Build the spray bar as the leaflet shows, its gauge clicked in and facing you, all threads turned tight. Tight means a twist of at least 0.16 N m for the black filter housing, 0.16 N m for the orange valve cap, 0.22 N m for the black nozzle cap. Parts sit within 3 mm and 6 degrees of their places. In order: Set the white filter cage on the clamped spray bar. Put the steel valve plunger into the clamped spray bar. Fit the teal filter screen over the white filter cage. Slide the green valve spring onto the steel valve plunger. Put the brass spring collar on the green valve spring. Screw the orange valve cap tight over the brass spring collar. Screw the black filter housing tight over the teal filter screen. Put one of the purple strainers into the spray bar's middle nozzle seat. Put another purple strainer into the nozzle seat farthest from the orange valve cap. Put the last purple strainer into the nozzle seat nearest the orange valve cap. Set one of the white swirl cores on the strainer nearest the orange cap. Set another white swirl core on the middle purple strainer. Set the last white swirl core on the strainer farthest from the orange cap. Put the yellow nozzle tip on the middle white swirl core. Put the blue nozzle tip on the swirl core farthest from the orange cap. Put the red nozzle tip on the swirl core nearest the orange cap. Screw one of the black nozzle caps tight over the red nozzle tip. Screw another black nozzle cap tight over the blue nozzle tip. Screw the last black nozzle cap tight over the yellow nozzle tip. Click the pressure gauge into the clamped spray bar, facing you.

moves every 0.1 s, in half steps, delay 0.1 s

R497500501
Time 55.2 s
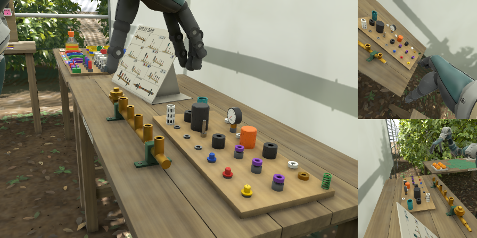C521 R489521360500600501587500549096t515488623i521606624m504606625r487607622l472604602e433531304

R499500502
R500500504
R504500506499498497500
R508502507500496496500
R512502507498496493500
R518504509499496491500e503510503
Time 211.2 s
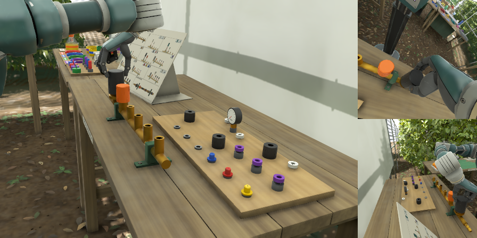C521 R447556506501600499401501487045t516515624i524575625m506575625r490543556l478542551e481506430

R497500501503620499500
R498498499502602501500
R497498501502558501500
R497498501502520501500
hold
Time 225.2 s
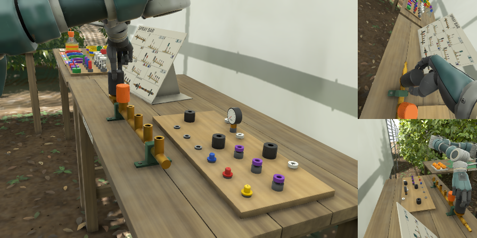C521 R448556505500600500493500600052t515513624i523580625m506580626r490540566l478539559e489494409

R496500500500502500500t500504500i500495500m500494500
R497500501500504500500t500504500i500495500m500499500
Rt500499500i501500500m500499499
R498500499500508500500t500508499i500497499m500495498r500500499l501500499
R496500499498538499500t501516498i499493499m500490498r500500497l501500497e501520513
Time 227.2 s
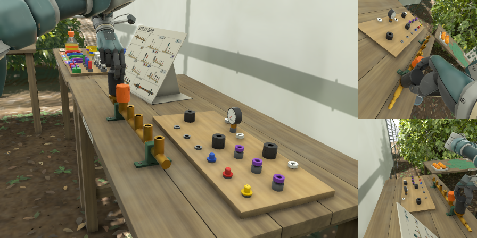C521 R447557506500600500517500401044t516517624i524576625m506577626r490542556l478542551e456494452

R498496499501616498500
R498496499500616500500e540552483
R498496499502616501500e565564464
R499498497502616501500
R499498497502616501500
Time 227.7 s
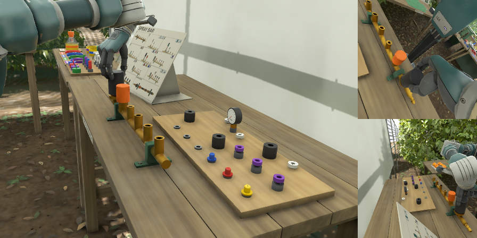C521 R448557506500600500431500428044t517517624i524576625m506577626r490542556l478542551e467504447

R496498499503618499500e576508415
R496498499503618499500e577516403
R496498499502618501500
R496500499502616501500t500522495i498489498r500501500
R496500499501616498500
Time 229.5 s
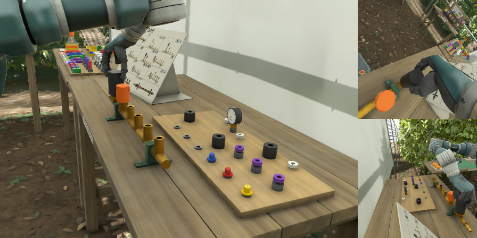C521 R448556505501600500413500549050t515514624i524578626m506579626r490543556l478542551e487501417

R497500503497386501500t500495500i500507500m500507500r500498503l501498502
R497500503499382502500m500506499r500497504l500499502
R496498500500382500500i500503500m500503499r500498507l500499504
R498498499498382499500t500499500l500499503
R498498499498382499500r500500504l501498504
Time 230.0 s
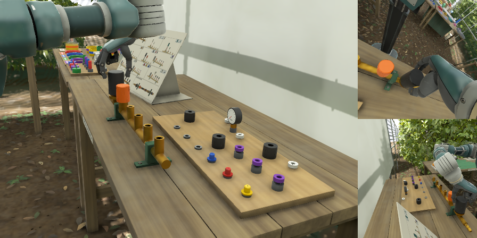C521 R448557506499600500418500442060t515509624i524584626m506585625r490540563l478540555e473508441

R498498499498384499500l501499503e422470571
R498498499499384497500r500500502l501499503e421434556
R501496498499384497500e427424541
R501498498498382499500t500501500l500500502
R501500496498382499500
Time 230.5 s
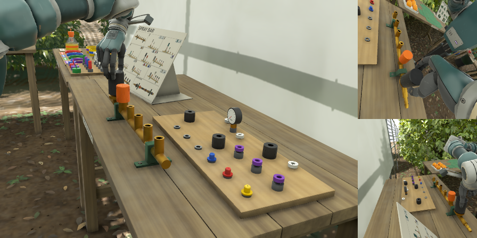C521 R447557506500600500498500400060t515509624i524584626m506585625r490540566l479539559e456495453

R501500498500384500500e507488492
R499500497499384502500e529502479
R499500497499384502500e543510471
R499498497500384500500
R498500499500384500500e548496456
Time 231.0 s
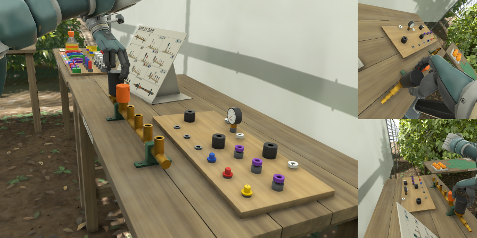C521 R448557506500600500586500448060t515509624i524584626m506585625r490540566l478539560e463493447

R498500499500384500500e554496446
R499500497499384502500e567518435
R499500497499384502500e571526424
R497502497499384502500e569534417
R496500499500382500500e566538409
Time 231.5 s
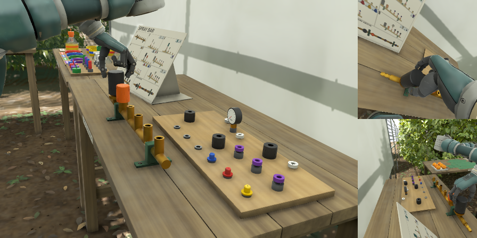C521 R447557506499600500588501548060t515510624i524584626m506585625r490540566l478539560e479497431

R496500499500382500500
R498502499499386502500
R498502499499394502500e532514426
R497502501501400503500e517484442
R499498502501426503500e505468463
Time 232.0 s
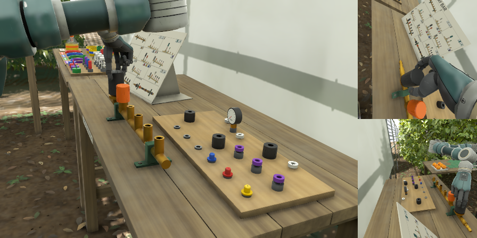C521 R447557505501600499508501600060t515510624i524584626m506585625r490540566l478539560e490500411

R500496504501464503500
hold
hold
hold
Rt500505500i500496500m500495500
R498500499500502500500
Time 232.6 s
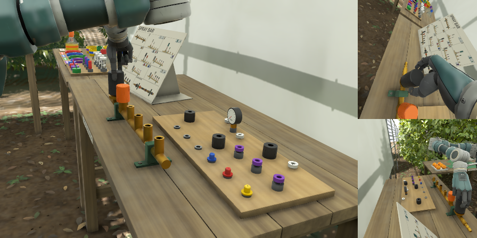C521 R448556506500600500492500600058t515511624i524583626m506583625r490540566l478539560e490498409

Rt500505500i500496500m500495500
R496500500500502500500t500504500i500495500m500495500
R496500500500502500500t500504500i500495500m501495500
R496500500498504499500t500499500i500495500m501500500
Rt501504499i500498499m500498499
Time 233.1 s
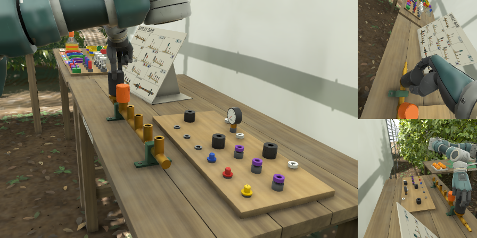C521 R448556506500600500494500600047t515515625i524578626m506578625r490540566l478539560e490498409

R497500501500508500500t501513499i499494499m500494499r500500498l501500498
R496502500501538498500t502521496i499490498m500490497r500500497e501524515
R497500501501574498500t502521496m500490498r500500497l501500497e495536537
R497500501501596498500t503522495i499487498m499488497r500500497
R497500501501606498500t503521496r500500497l501500497
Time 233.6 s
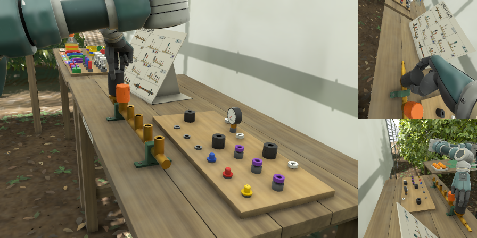C521 R448557505500600500529500596045t514517624i524577625m506577625r490540563l479539557e488501415

R497498501501610498500r500500497
R499498502501612498500r500500497l500500498
R499498502499612497500r500501497l500500498
R497498501499610497500
R497498501499610497500t502522495i499489498r500501498l500501498
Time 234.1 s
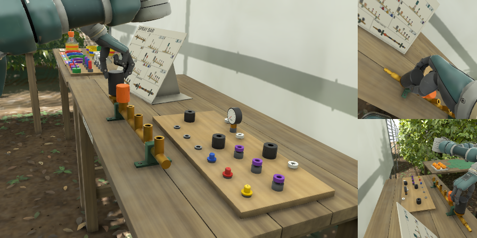C521 R447557506499600500595501530044t515517624i524576625m506576625r490540558l479539553e475499436

R499496502501612498500e445514567
R498496499501612498500e442490557
R498496499501610498500r500501499l500501499e439468548
R498496499499610497500e440464540
R500496500501610498500e449476534
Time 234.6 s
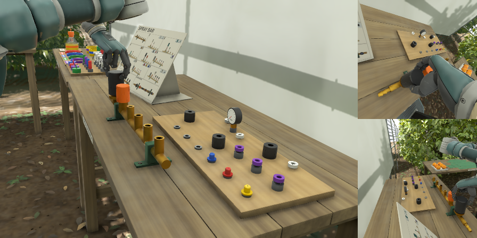C521 R447557506500600500578500437044t514517624i524576625m506576625r490541557l478541551e461496450

R500496500501610498500t504522496r499502499l500501500e461488524
R498496499501610498500e475500516
R498496499502610501500
R498496499502610501500e524534494
R498496499502610501500e548558480
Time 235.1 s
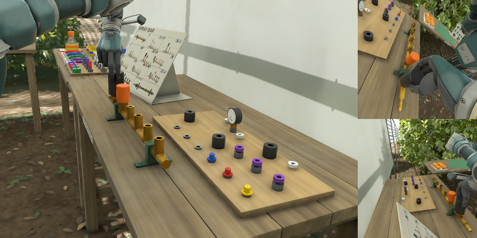C521 R447557506500600500491500400044t516518624i524577625m506577625r490543556l478542551e458497453

R499498497500610500500e561558463
R499498497500610500500t500521496i498486498
R499498497500610500500
R497498497503610499500e574512423
R496500499503610499500e573522412
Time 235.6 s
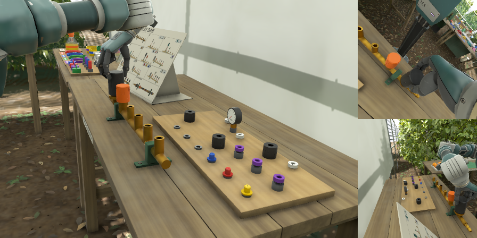C521 R448557506500600500412500452044t516517625i524577626m506576625r490543556l478542551e475505439

R496500499500594500500
R496498499499570502500
R496500500500554500500t502523495i499489498
R496500500502548501500
R496500499502548501500
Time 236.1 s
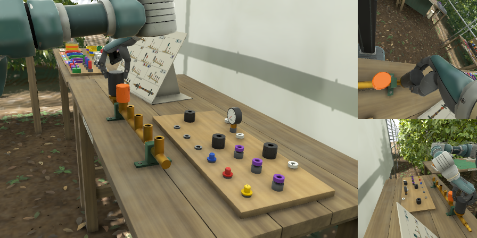C521 R448557506501600500402501519044t515516625i524576626m506576625r490543556l478542551e485505424

R496500499500548500500
R496500500500548500500
R496500500500548500500
R496500500500534500500
R496500500500516500500
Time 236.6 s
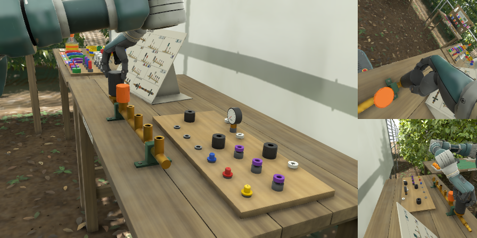C521 R448557506500600500418500558044t513516624i524576626m506576625r490543556l478542551e488499415

hold
hold
R497500501500498500500t503515498i499493499m500494499
Rt501504500i500498500m500498500
R497500501500498500500t500499500i500501500m500501500
